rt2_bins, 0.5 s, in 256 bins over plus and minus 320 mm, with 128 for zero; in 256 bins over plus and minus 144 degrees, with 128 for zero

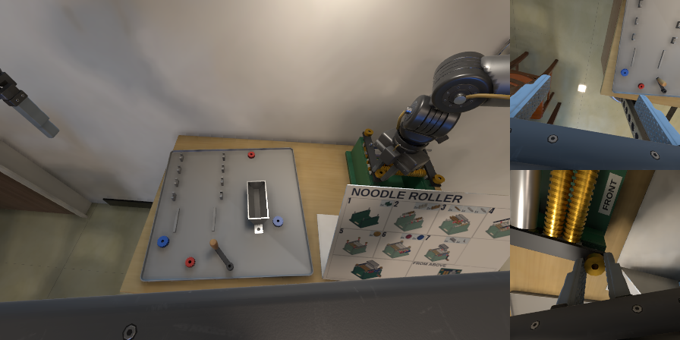R 441 -384 153, -1 0 -100, -93 -36 1, 24. L 421 400 396, 0 0 -100, -17 -98 0, 110. Base. Head -3 56. Camera 121 -4 669, 56 -3 -83, -5 -100 0

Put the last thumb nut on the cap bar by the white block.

0 128 128 128 128 128 107 255 128 128 128 128 128 128 0 128 128 128 128 128
